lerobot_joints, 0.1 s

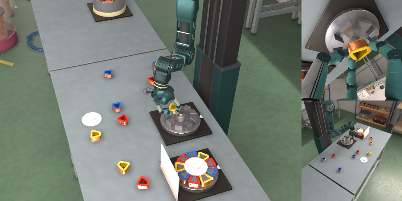R joints -40 -8 128 -4 -103 -143, 219 176 104, -43 9 -90, -90 -10 42, 36, tips 0 -14 153, 43 25 154, -13 7 153. Torso joints 812. Base. Camera 888 1298 1296, -33 -67 -66, -90 44 0
{"j1.pos": -40.4, "j2.pos": -8.3, "j3.pos": 127.6, "j4.pos": -3.7, "j5.pos": -103.4, "j6.pos": -143.0, "grip.pos": 24, "thumb_x.pos": 0.0, "thumb_y.pos": -14.3, "thumb_z.pos": 152.7, "index_x.pos": 43.3, "index_y.pos": 25.0, "index_z.pos": 153.8, "middle_x.pos": -12.6, "middle_y.pos": 7.3, "middle_z.pos": 152.8, "t1.pos": 811.7, "forward.pos": 0.0, "left.pos": 0.0, "turn_left.pos": 0.0}

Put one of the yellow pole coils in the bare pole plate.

{"j1.pos": -51.8, "j2.pos": -3.6, "j3.pos": 122.7, "j4.pos": -1.6, "j5.pos": -102.7, "j6.pos": -147.1, "grip.pos": 14, "thumb_x.pos": 0.0, "thumb_y.pos": -10.7, "thumb_z.pos": 151.2, "index_x.pos": 28.9, "index_y.pos": 16.6, "index_z.pos": 152.2, "middle_x.pos": -9.0, "middle_y.pos": 5.5, "middle_z.pos": 151.1, "t1.pos": 811.7, "forward.pos": 0.0, "left.pos": 0.0, "turn_left.pos": 0.0}
